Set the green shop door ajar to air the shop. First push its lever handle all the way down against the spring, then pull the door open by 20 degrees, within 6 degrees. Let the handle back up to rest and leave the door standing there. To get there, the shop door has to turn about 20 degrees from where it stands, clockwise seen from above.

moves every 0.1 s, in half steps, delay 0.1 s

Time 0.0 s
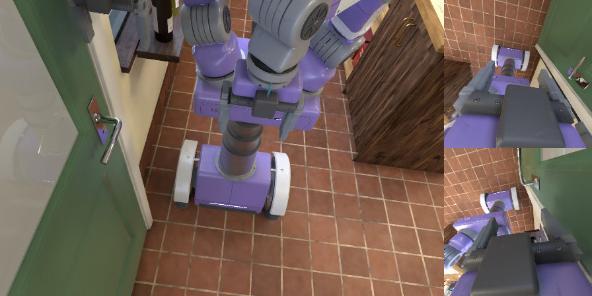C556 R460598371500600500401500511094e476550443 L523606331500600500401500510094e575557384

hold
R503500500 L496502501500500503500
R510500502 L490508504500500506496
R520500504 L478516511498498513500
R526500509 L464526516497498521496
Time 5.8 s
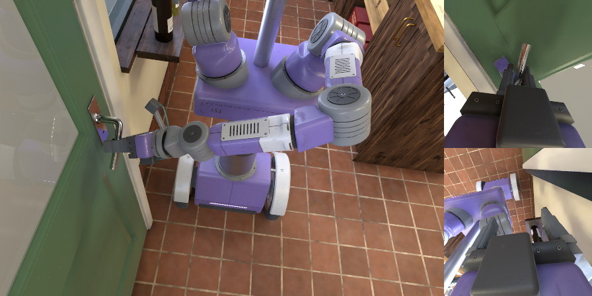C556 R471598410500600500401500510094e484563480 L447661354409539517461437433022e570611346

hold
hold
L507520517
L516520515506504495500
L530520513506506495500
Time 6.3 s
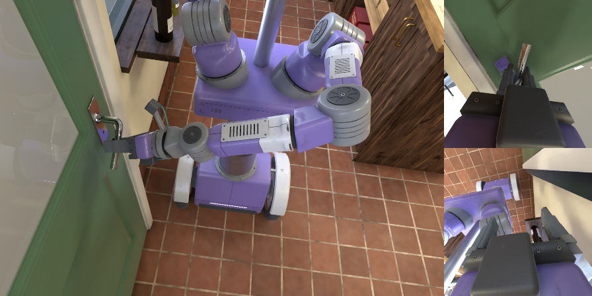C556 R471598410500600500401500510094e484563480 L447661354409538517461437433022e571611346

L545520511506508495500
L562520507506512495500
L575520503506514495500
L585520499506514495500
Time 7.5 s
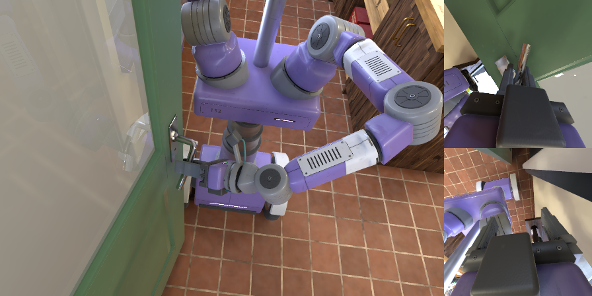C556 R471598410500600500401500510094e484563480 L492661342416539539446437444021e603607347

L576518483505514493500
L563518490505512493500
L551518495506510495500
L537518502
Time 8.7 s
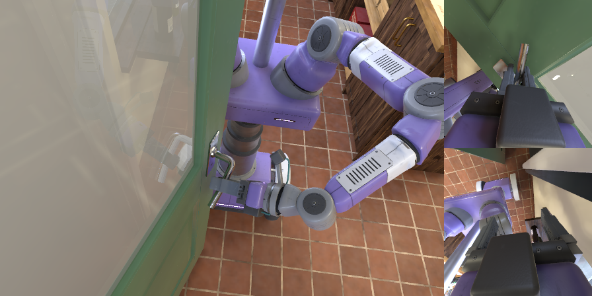C556 R471598410500600500401500510094e484563480 L510659331417540539447422467020e615606350

L501498499472500511500
L500498497472500511500
L500496497472500511500
L500494497471500512500
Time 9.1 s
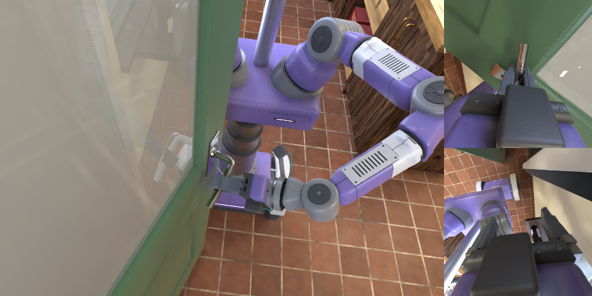C556 R471598410500600500401500510094e484563480 L509656330413539531454413482020e618607351

L500494497471500512500
L501496499475500511500
L501498499478500509500
L501500499484500506500
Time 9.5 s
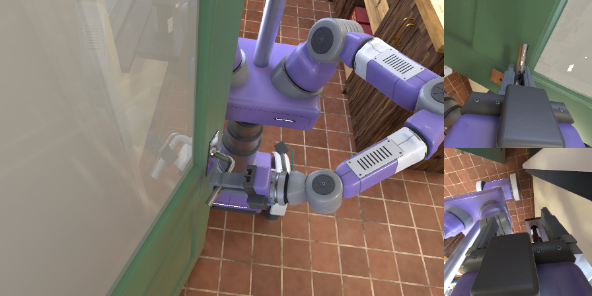C556 R471598410500600500401500510094e484563480 L509653329410536523463407501019e622608352

L503502500488498505500
L503504500493498504500
L503506500496500501500
L503506500496500501500
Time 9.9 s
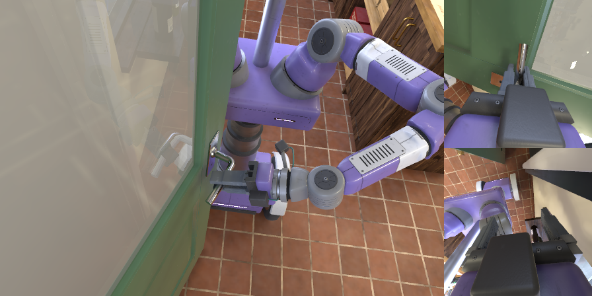C556 R471598410500600500401500510094e484563480 L509651328408534519468406510019e625610353

L501506501496500501500
L501504501496500501500
L501504501496502501500
L501504501496502501500
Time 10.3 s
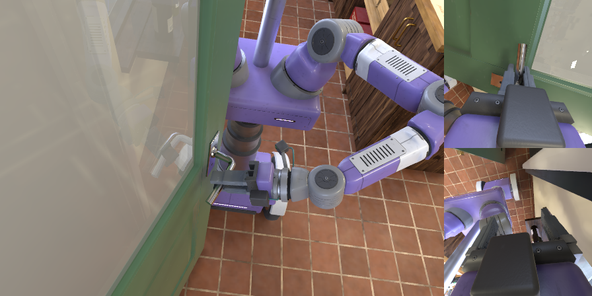C556 R471598410500600500401500510094e484563480 L509651328408533518469406512019e625611354

L501502501496500501500
L501502501496500501500
L501502501496500501500
hold
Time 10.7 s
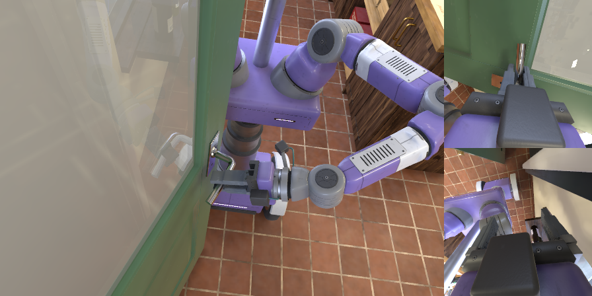C556 R471598410500600500401500510094e484563480 L509651328407533518470406515019e626611354

hold
L501502501497502500513
hold
L501502501500500500500
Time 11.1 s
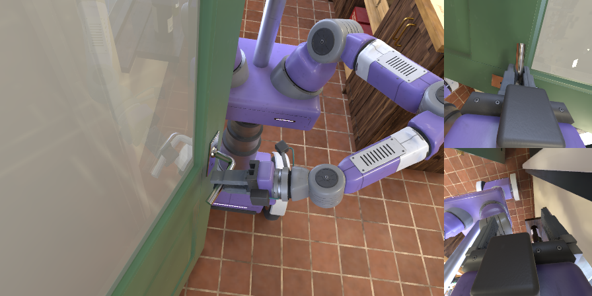C556 R471598410500600500401500510094e484563480 L509651328407533518470406516020e626611354

hold
L500500500500500500540
L508498501499498501540
L522494504499496501540
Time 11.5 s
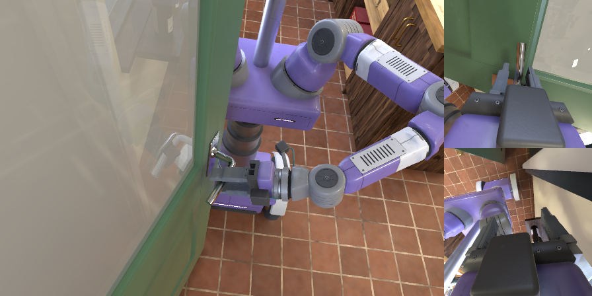C556 R471598410500600500401500510094e484563480 L509651328407533518470406516046e626611354

L542488508496492501534e548498530
L560482514493488504500e564494545
L577478515491486505500e574490560
L587476517491484505500e582492574
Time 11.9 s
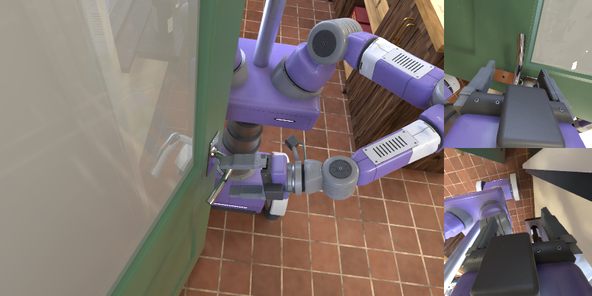C556 R471598410500600500401500510094e484563480 L520648330406531510471406517094e639610363

L581476516493484504500
L570480516493488504500
L548486509496492504500
L529492506499494501500
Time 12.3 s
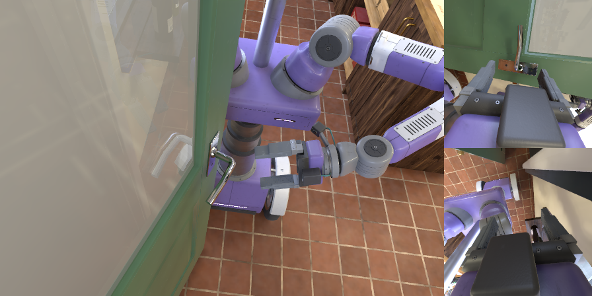C556 R471598410500600500401500510094e484563480 L535644333404529499471406520094e650608375

L513496502
L503500500500500500500
hold
L500500500
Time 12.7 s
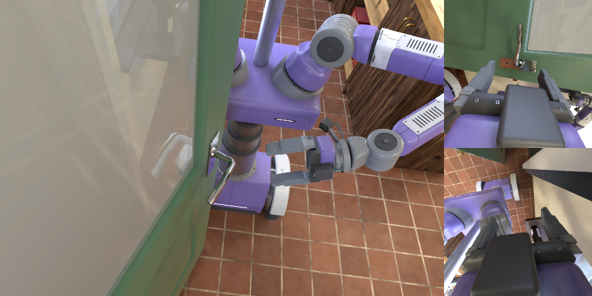C556 R471598410500600500401500510094e484563480 L538643334404529496471406520094e653608379

hold
hold
hold
hold
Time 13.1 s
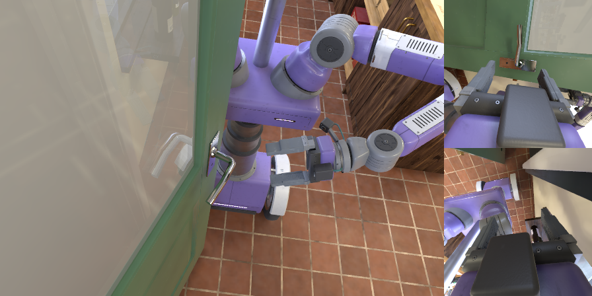C556 R471598410500600500401500510094e484563480 L539643334404529496471406520094e653608379

hold
hold
hold
hold
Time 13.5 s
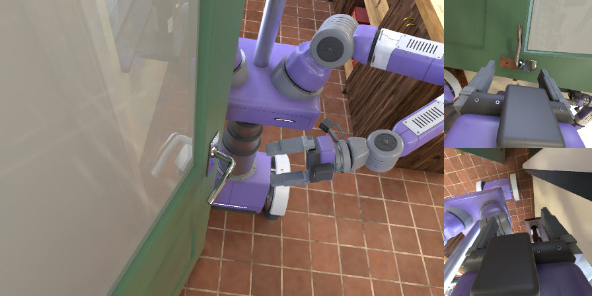C556 R471598410500600500401500510094e484563480 L539643334404529496471406520094e653608379

hold
hold
hold
hold
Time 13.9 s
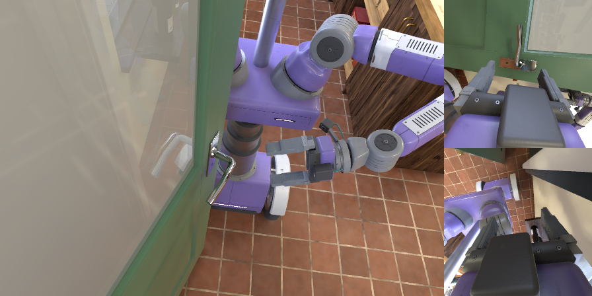C556 R471598410500600500401500510094e484563480 L539643334404529496471406520094e653608379

done
